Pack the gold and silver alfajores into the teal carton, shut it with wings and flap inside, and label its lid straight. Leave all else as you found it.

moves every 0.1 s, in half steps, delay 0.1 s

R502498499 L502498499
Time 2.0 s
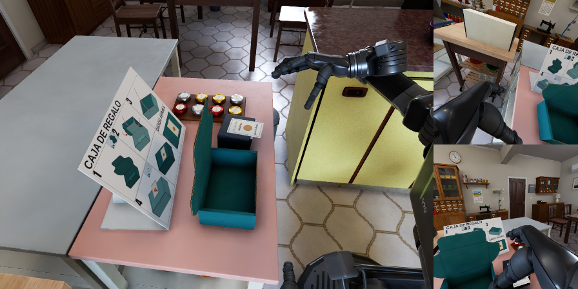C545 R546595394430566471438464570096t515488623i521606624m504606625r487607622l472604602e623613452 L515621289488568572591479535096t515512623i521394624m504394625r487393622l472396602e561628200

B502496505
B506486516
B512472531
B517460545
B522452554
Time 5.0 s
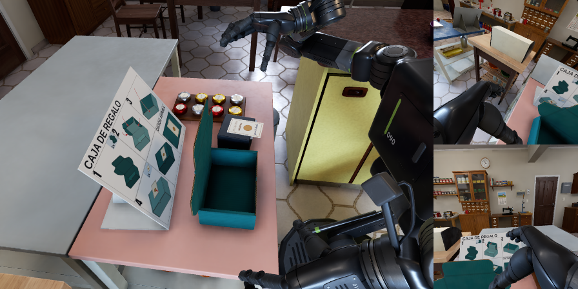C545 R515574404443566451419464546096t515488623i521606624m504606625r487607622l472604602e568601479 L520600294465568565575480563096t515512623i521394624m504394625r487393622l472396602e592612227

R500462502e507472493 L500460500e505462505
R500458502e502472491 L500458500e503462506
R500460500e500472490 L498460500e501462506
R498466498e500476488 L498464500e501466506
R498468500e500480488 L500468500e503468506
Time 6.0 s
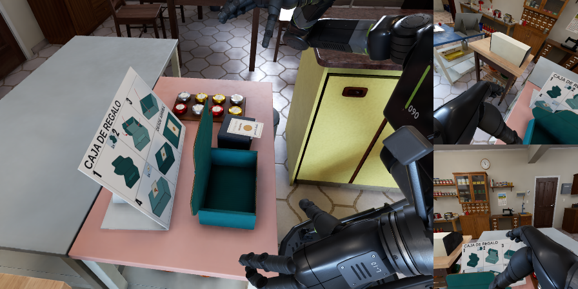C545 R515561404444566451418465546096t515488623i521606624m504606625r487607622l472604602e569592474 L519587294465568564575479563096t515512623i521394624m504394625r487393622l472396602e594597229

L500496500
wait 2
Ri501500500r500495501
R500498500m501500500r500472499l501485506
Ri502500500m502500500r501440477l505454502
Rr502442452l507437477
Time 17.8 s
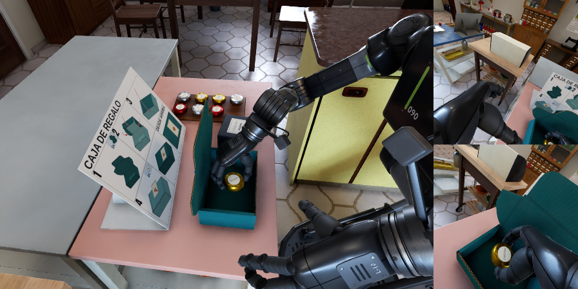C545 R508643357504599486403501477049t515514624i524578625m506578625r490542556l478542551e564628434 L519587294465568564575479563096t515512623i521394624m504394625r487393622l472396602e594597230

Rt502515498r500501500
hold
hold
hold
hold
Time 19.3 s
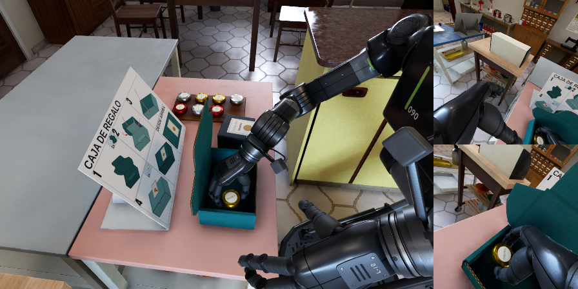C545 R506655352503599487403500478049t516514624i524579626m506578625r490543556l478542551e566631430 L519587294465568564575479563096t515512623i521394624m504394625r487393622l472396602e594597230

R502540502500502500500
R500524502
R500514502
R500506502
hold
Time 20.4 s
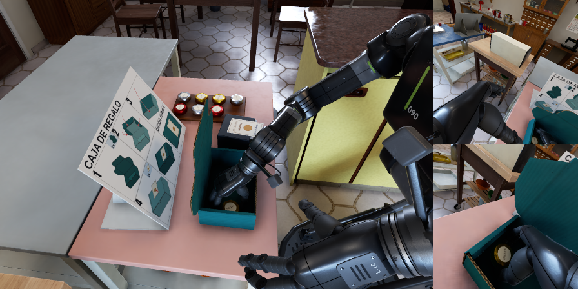C545 R506666352503599487402500479051t516512624i524579625m506578625r490543556l478542551e569635430 L519587294465568564575479563096t515512623i521394624m504394625r487393622l472396602e594597230

Rt500499500i500502500m500502500
Rt500498500i500503500m500503500
Rt500494500i500506500m500507500r500499502l500499503
Rt500496500m500506500r500498506
Rr500499505l501498506
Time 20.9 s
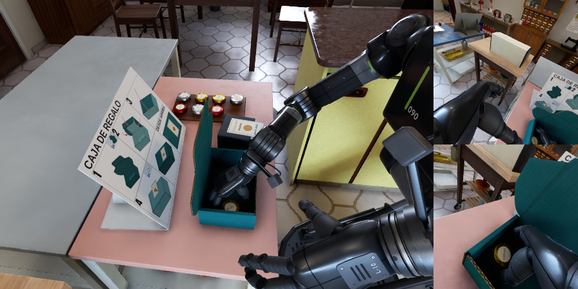C545 R506666352503599486402500479062t516508624i524585625m507585625r490542558l478541552e569635430 L519587294465568564575479563096t515512623i521394624m504394625r487393622l472396602e594597230

Rl500499503
R502476502r500500502l500500503
R502438502r500500502l500500502
R501410504r500500502
R502402508500498500500r500500502e465464501
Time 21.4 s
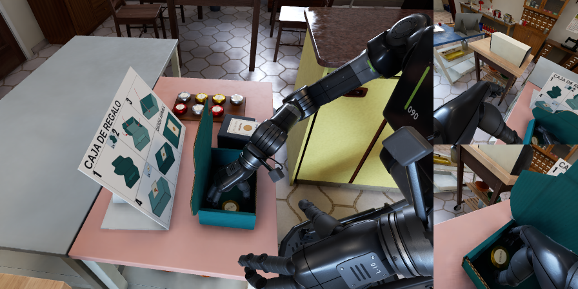C545 R506657352503599486402500479065t515507624i524587625m507587625r490541563l478540558e568634430 L519587294465568565575479563096t515512623i521394624m504394625r487393622l472396602e594597230

R505420526500496500500l500500501
R508446551500494500500
R511474579500492500500r500499501
R513488597500488500500
R514496605500486498500r500499501l501499501
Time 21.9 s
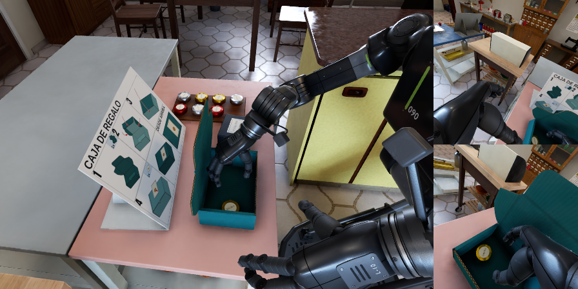C545 R508643364503599487404499474065t515507624i524587625m507587625r490541565l478540559e565628438 L519587294465568565575479563096t515512623i521394624m504394625r487393622l472396602e594597230

R514498605500488498500
R512500606500488500500
R514500605500488500500
R515500607500488500500
R513498608500486500500
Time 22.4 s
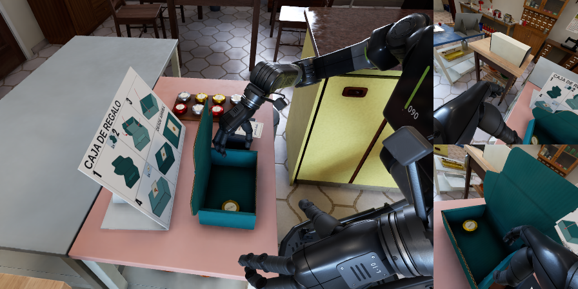C545 R512643392505599487407500463065t515507624i524587625m507587625r490540566l479539560e578623462 L519587294465568565575479563096t515512623i521394624m504394625r487393622l472396602e594597229

R510498606500486498500
R508498606500486498500
R508500606500486500500
R508500606500486500500
R506498607500486500500
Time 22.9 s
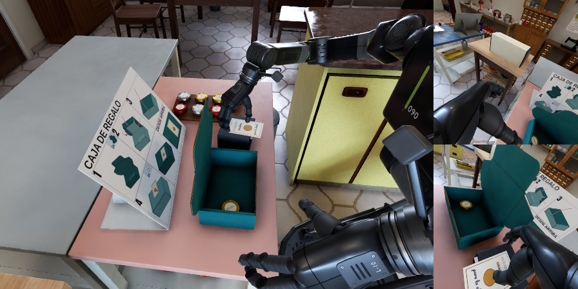C545 R514643420507599488413500451065t515507624i524587625m507587625r490540566l479539560e593612480 L519586294465568564575479563096t515512623i521394624m504394625r487393622l472396602e594597229

R505498607500486500500
R504500605500486500500
R502500606500484500500
R502500606502484500500
R503500609502484500500
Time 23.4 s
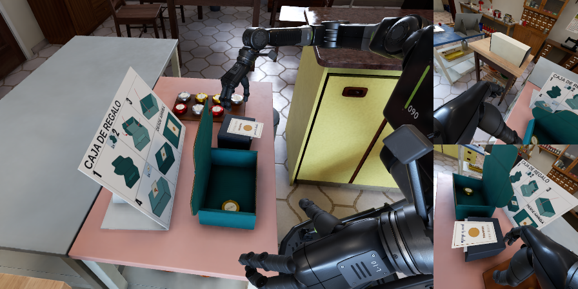C545 R516643448508599488420499440065t515507624i524587625m507587625r490540566l479539560e604602489 L519586294465568564575479563096t515512623i521394624m504394625r487393622l472396602e594597229

R505506607500486498500
R505512599500488500500
R505520587
R505528578502496500500
R505524558
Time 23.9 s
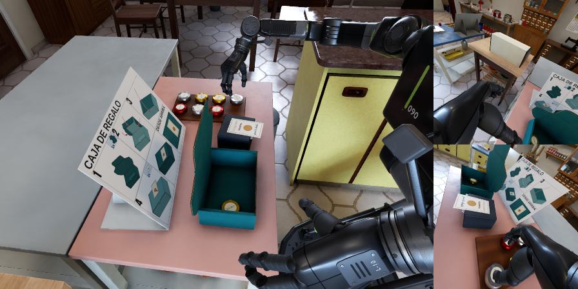C545 R517646474509599489426499433065t515507624i524587625m507587625r490540566l479539560e605600490 L519586294465568564575479563096t515512623i521394624m504394625r487393622l472396602e594597229

R503512528
hold
hold
hold
hold
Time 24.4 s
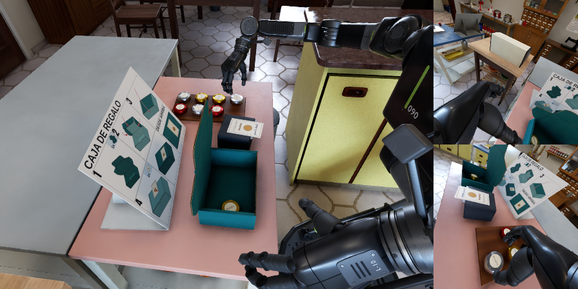C545 R518649480509599490427500432065t515507624i524587625m507587625r490540566l479539560e604601489 L519586294465568564575479563096t515512623i521394624m504394625r487393622l472396602e594597229

R500498500
R500514500t500498500i500502500m500502500
R500542500e499510496
R502558500e497518493
R502554500
R500542498
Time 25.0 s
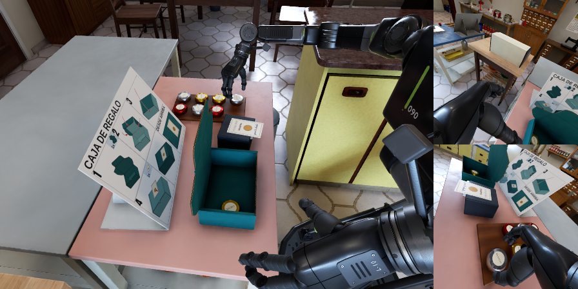C545 R518656480509599490427500432068t515505624i524588625m507588625r490540566l479539560e603603488 L519586294465568564575479563096t515512623i521394624m504394625r487393622l472396602e594597230

R500530498
R500514500
hold
R500500498
R500498498
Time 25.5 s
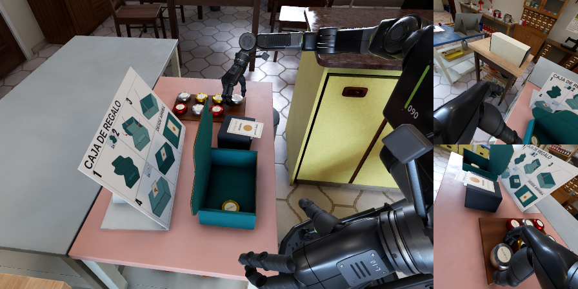C545 R518663480509599490427500432068t515505624i524588625m507588625r490540566l479539560e603606487 L519586294465568564575479563096t515512623i521394624m504394625r487393622l472396602e594597229

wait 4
R500498498
hold
hold
Rt500506500i500495500m500495500
hold
Rt500506500i500495500m500495500
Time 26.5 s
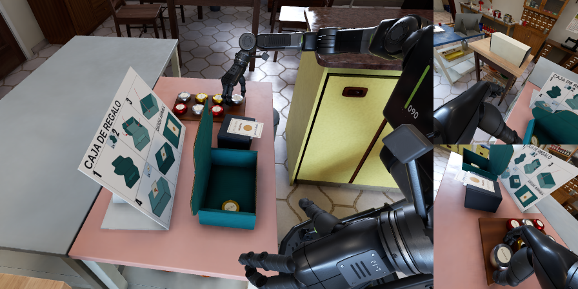C545 R518663480509599490427500432063t516508624i524586625m507586625r490540566l479539560e602607486 L519586294465568564575479563096t515512623i521394624m504394625r487393622l472396602e594597229

Rt499505500i500495500m500495500
Rt499505500i500495500m500495500
Rt500504500i500495500m500495500
Rt500502500i499499500m500499500
Rt501508500i499497500m500497499r500500498l500501498
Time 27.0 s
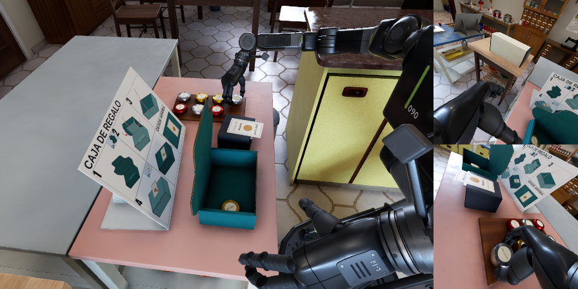C545 R517663480509599490427500432053t515512624i524580625m507580626r490540566l479539560e602607486 L519586294465568564575479563096t515512623i521394624m504394625r487393622l472396602e594597229

Rt501514499i499495500m500495499r500500497l501500497
Rt501515498i500494499m500494498r500500497l501500497
R500476498t501515498i499492499m500492498r500500497l501500497
R500438498i499491499r500500497
R500412492500502500500r500500497l500500498
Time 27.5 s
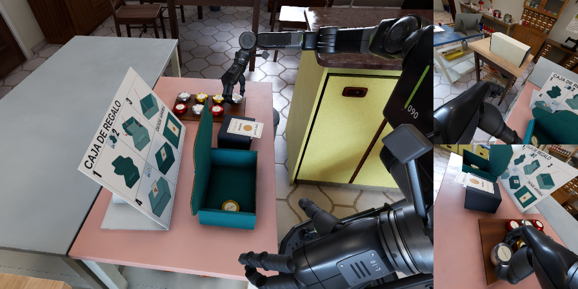C545 R517660480509599490427500432050t515515624i524580625m507579625r490540562l479539556e603606487 L519586294465568564575479563096t515512623i521394624m504394625r487393622l472396602e594597229

R502412481r500500497l500500498
R500432459500504500500
R498454435500508500500t500515498r500501497l500501498
R497476413500510500500
R496488397500512500500
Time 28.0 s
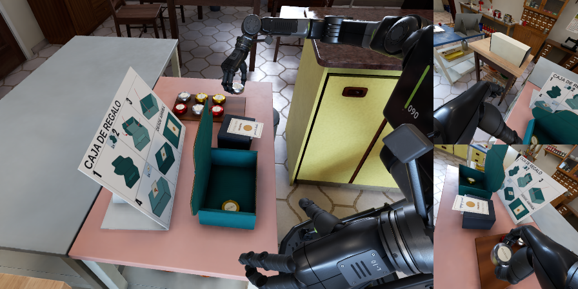C545 R517643470509599490424500435049t515515624i523579625m507578625r491540558l479540553e606598490 L519586294465568564575479563096t515512623i521394624m504394625r487393622l472396602e594597229

R496496387498514500500t501515498i500493499r499501499l500501499
R496498385498514500500
R496498387500512500500
R494498385500514500500r500502499l500501499
R494498385498514500500
